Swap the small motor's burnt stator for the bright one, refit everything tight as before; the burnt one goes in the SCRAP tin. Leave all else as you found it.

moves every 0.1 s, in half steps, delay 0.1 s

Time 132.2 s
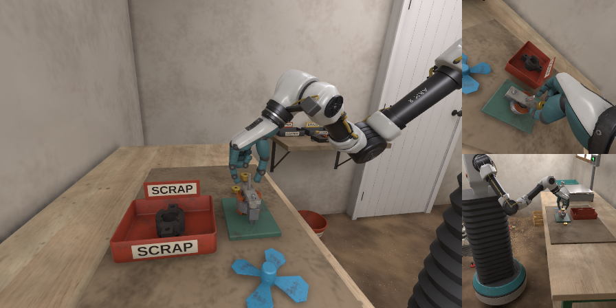C518 R513550360500600500401500484017t517525625i515570626m506544574r490541566l479539560e599538401

R502496541
R495498546
R499498538i499495499
Ri500494499
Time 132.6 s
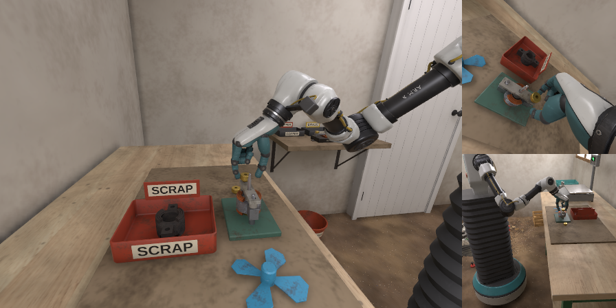C518 R512551369500600500401500484018t515524625i515571626m506544574r490541566l479539560e600531414

Ri500498500
R503496496i500500499
Ri500501500
R496498499
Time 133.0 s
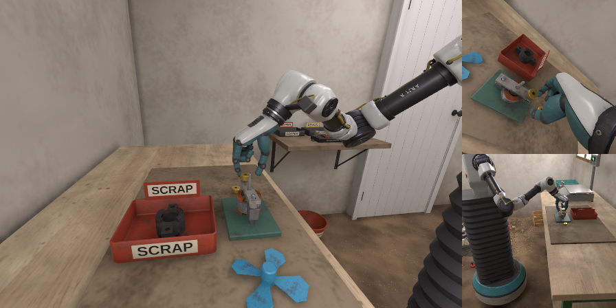C518 R512550369500600500401500484018t515524625i515569625m506544574r490541566l479539560e600531415

R474498497
R457496490
R468496474
R493496462
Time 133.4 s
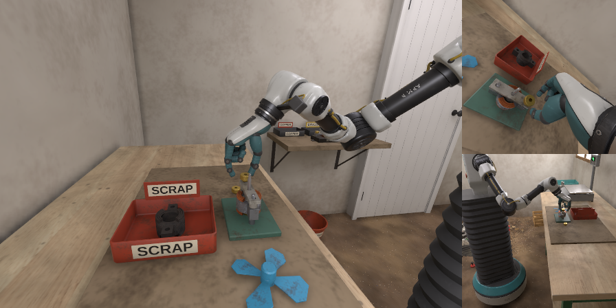C518 R506550367500600500401500484019t514523625i515570626m506544574r490541566l479539560e596533406

R508498455
R513496452t506503500
R533498467t509507500
R548498493t506508499
